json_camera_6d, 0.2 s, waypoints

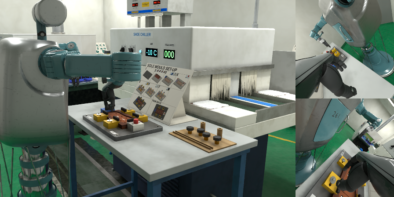R -174 38 1272, -1 97 23, -55 -20 81, 20, tips 15 23 124, 15 72 125, 6 43 74. L -433 -90 1656, -1 97 22, -40 -21 89, 64, tips 15 -7 124, 21 -87 126, 4 -86 125. Base. Camera 442, 1 -97 -23
{"right": {"position": [-0.174, 0.038, 1.272], "rotation": [-0.837, 0.120, -0.534, -0.547, -0.195, 0.814], "gripper": 0.020, "thumb": [0.015, 0.023, 0.124], "index": [0.015, 0.072, 0.125], "middle": [0.006, 0.043, 0.074]}, "left": {"position": [-0.433, -0.090, 1.656], "rotation": [-0.917, 0.082, -0.390, -0.399, -0.208, 0.893], "gripper": 0.064, "thumb": [0.015, -0.007, 0.124], "index": [0.021, -0.087, 0.126], "middle": [0.004, -0.086, 0.125]}, "base": [0.000, 0.000, 0.000]}

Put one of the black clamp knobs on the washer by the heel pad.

{"right": {"position": [-0.174, 0.033, 1.271], "rotation": [-0.837, 0.117, -0.535, -0.547, -0.195, 0.814], "gripper": 0.020, "thumb": [0.015, 0.023, 0.124], "index": [0.015, 0.072, 0.125], "middle": [0.006, 0.044, 0.073]}, "left": {"position": [-0.433, -0.090, 1.656], "rotation": [-0.917, 0.082, -0.390, -0.399, -0.208, 0.893], "gripper": 0.065, "thumb": [0.015, -0.007, 0.124], "index": [0.021, -0.087, 0.126], "middle": [0.004, -0.086, 0.125]}, "base": [0.000, 0.000, 0.000]}
